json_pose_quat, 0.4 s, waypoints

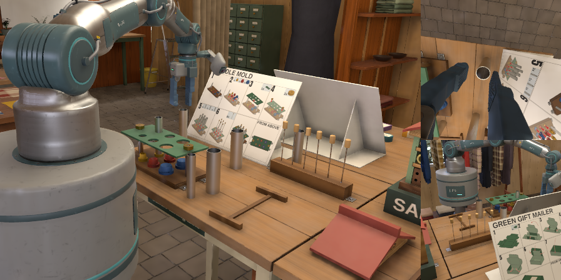R 464 630 151, 0 -1 -100, 97 25 -1, 45. Base. Camera 60 -791 522, 31 89 -33, 95 -32 3
{"arm": {"position": [0.464, 0.630, 0.151], "rotation": [0.000, -0.612, -0.791, 0.003], "gripper": 0.045}, "base": [0.000, 0.000, 0.000]}

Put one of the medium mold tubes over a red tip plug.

{"arm": {"position": [0.463, 0.627, 0.110]}}
